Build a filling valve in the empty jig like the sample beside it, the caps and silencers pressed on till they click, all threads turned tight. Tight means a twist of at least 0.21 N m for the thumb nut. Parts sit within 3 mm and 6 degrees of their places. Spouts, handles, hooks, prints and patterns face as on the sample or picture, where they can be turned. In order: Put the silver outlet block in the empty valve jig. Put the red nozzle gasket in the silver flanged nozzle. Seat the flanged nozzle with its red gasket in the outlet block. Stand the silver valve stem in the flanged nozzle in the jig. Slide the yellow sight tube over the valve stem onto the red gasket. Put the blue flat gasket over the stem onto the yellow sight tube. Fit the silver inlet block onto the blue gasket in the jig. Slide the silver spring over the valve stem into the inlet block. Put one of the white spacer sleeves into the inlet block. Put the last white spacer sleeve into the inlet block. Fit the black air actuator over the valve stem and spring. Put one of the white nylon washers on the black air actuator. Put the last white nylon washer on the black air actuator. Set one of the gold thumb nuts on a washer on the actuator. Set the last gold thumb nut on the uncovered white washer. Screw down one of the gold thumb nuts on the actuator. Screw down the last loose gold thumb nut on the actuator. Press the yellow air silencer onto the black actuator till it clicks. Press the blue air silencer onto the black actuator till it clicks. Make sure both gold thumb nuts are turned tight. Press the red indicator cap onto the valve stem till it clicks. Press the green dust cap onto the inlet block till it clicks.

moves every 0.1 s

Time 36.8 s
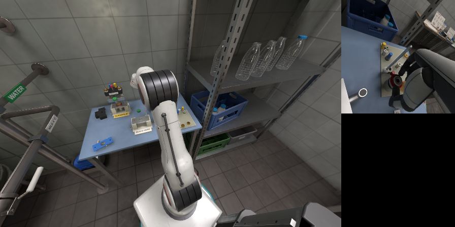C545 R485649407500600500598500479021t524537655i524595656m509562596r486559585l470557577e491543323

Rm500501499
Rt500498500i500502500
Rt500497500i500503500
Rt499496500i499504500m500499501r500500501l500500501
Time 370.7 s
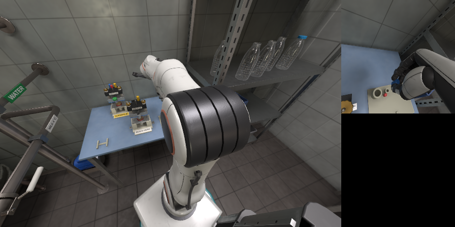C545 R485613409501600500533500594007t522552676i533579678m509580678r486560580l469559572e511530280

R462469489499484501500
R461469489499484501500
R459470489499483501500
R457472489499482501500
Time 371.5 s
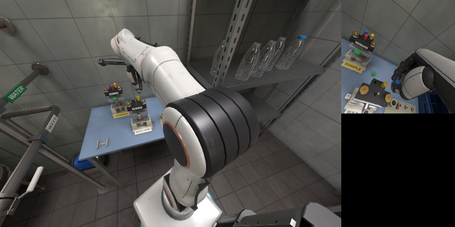C545 R449591400501600500483500599007t522552676i533579678m509580678r486560580l469559572e512530279

R473506493500489501500
R480517494500491501500
R488522496499495502500
R495523499
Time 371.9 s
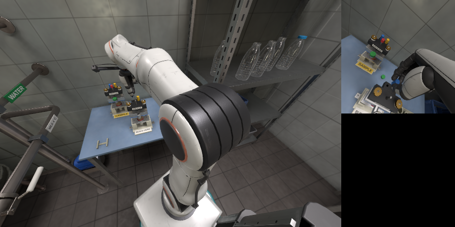C545 R440597397501600500470501595007t522552676i533579678m509580678r486560580l469559572e511530280

R499516500500499501500
hold
R501501499
hold
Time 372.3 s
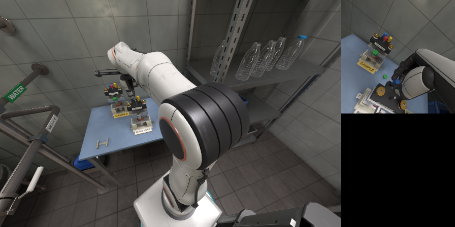C545 R440601397501600500469501595007t522552676i533579678m509580678r486560580l469559572e511530280

hold
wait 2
R500501500
R500503501
R500505501
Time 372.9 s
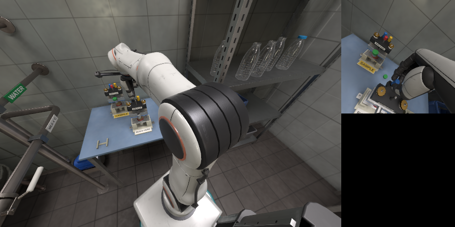C545 R439602397500600499469501595007t522552676i533579678m509580678r486560580l469559572e510530281

R500505500
R500505500
R501505500
R501505499
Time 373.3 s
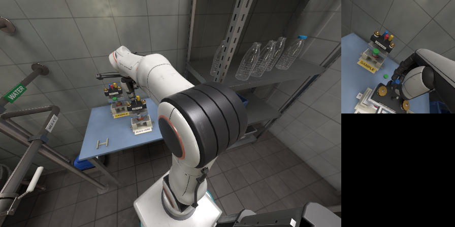C545 R439605397500600499469501595007t522552676i533579678m509580678r486560580l469559572e510530281

R501504499
hold
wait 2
R500501500t502518494i498490497m499490496r499501500
R500503500t502522492i498488496m499488495
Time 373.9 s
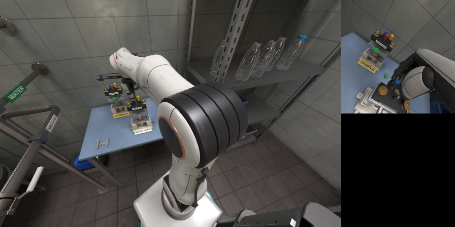C545 R439606397500600500469501595006t522552676i533579678m509579678r486560580l469559572e510530281

R501505500t502523492
R501507499
R500509499t502524492
R500511499
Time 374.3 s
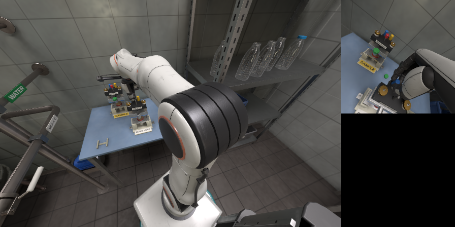C545 R439606398500600500469500595005t522552676i534578678m509578677r485561580l469559572e510530281

R501513498
R501516498
R500500501500500500500
R500500502499500500500
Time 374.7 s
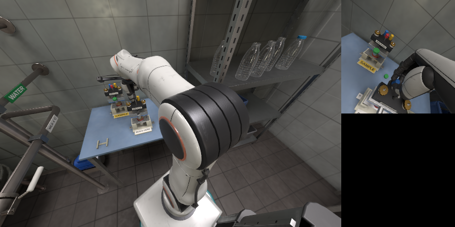C545 R435607394500600501470499595005t522552676i534578678m509578678r485561580l469559572e506531277

hold
hold
hold
hold
R500499500499500499500t502522492
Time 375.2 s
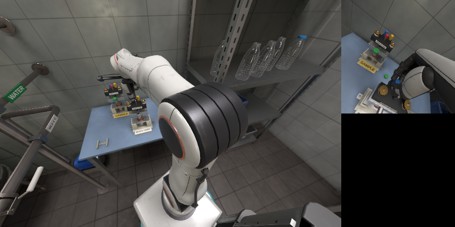C545 R439606398500600500469500595005t522552676i534578678m509578678r485561580l469559572e510530281

R500498500t502520493i498491496m500491495r500501499
Rt502519494m500492496
Rt501518494i498492497
Rt501517494i498493497
Rt501516495i498493498m499493497
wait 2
Rt501508498i499497499m500497499
Rt501500500i500500499m501500500
